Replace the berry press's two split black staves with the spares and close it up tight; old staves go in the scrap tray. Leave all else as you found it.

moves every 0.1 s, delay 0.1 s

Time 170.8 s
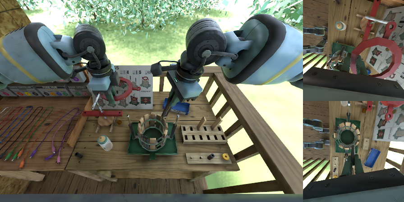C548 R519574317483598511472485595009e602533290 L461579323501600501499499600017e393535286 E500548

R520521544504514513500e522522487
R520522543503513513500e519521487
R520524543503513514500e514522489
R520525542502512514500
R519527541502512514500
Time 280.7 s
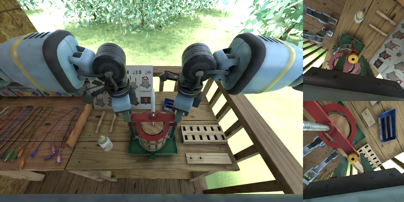C548 R527585309501600500532500595039e601530290 L476585309500600502463498593040e401526289 E500548

R500500501500441500500 L500500500500441499500e501494499
R499500501500440501500 L500500499500441500500
R499500501500441501500 L501499499500442500500
R500500501501442500500e500502500 L501500500500442499500e500492498
R499501501501441500500 L500500500500441499500
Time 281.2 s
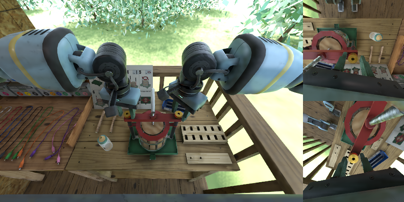C548 R527584310500600500431500572039e601532290 L477585308500600502401500511040e402523288 E500548

R499500501500441500500 L500500500500441499500
R499500500500441500500e499503501 L501500500500441499500e502492499
R499500500500442500500 L501500500499441500500
R499500500500442500500 L501499500499441500500
R499500500500444500461 L501500500500445499460
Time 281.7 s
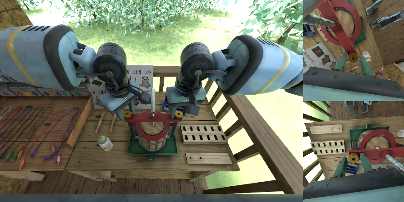C548 R526585310501600500404501472039e600534291 L477585308500600501444501417040e403519288 E500548

R499500500500462501500e501500500 L500500500500463499500e500493498
hold
R501500500500518500500 L500500499500518501500
R502500501500546500500 L499500499500545501500
R502500501500559500500 L499500499500558501500
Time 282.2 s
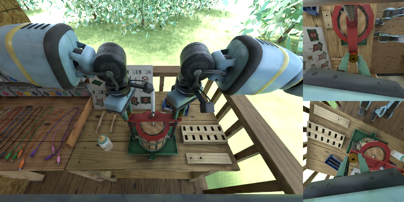C548 R526585310500600500413500450027e600534291 L477585309501600502466502406026e403517287 E500548

R502500500500561499500e501495499 L499500499500561501500e498507501
R502500500500561499500 L499500499501562502500
R502500500499560499500 L499500499501561502500
R502500499499561500500e501494499 L498500499501562501500e499506501
R502500499499561499500 L498500499501562501500
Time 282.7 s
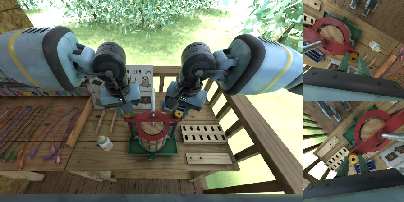C548 R526584309500600500416500555027e601533291 L477584308501600501401501488026e402521288 E500548

R501500499499561499500 L498500500501561501500
R501500499499562499500 L498500500501562501500e500505501
R501500499499561500500 L498500500502561501500
R501500499499561500500e500493499 L498500500502561501500
R500500499498561500500 L498500500502562501500
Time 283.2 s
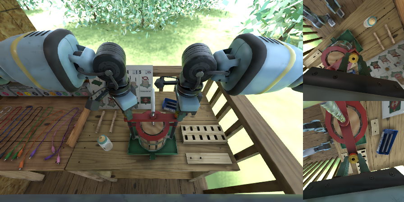C548 R527585309500600501513499599027e601531290 L477585309501600501446500584026e401525289 E500548

R500500499498561500500 L498500501502561501500
R500500499498561500500e499495500 L499500501502561501500e500503500
R500500499498561500500 L499500501502561501500
R499500500498561500500 L499500501502562501500
R499500500498561501500e498494500 L499500501503562500500e499502501
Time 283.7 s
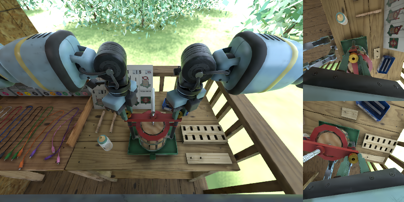C548 R526585309501600501594498533027e601527290 L477584309501600500551500586026e402527289 E500548

R499500500499561501500 L499500501503561500500
R500500501499561501500 L500500501502560500500
R500500501499561501500 L500500501502561500500
R500500501500561501500e501493498 L500500501502561500500e499504500
R500500501500561500500 L500500500502560500500
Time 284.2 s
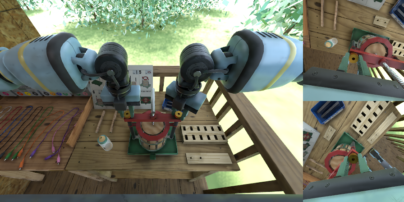C548 R526585309501600500572499430027e600525290 L477585309500600500600500492026e402530290 E500548

R500500501500557500500 L500500500502556500500
R501500501500536500500 L500500500501536499500
R501500501500514500500 L500500500501514499500
hold
hold
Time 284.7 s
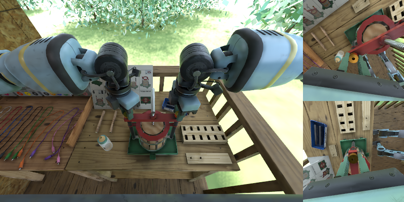C548 R526585309501600500514500401027e599523290 L477585309500600501574501433026e402532290 E500548

R500500500
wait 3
R501500500500497500512 L500500500501497499513
R501500500500490500500 L500500500501490499500
R501500500500471501500 L500500500501471499500
R500500499500452501500 L500500501500452499500
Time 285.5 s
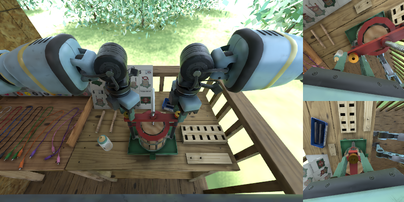C548 R526585309501600500525500403039e599523290 L477585309500600502581501442039e402532290 E500548

R500500499500443500500 L500500501500443499500e498497499
R500500499501442500500 L499500501500442499500
R501500500501441500500e501503500 L499500500500441500500e499493499
R501500500500442500500 L500500500500441500500
R501500500500441500500 L500500500500441499500
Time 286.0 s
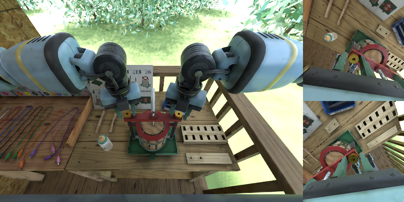C548 R526585309501600500596499473039e600526290 L477585309500600502591499541039e401530290 E500548

R501500500500441501500 L499500500500442499500
R501500500500441501500e502503499 L499500500500442499500e498494499
R501500500501441500500 L500500499500441499500
R501500500501442500500 L500500499500441499500
R501501501500441500500 L500500499500441499500e500495499
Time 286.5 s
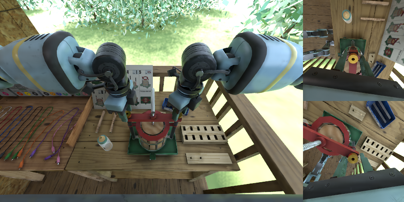C548 R527585309501600500569499573039e601529290 L476585309500600502506498600039e401528289 E500548

R500500501500441500500 L500500500500441500500
R500500501500441501500e500501500 L500500499499441500500
R500500501500441501500 L500500499500441499500
R500500501501442500500 L500500500500442499500e501494499
R500500501501441500500 L500500500500441499500
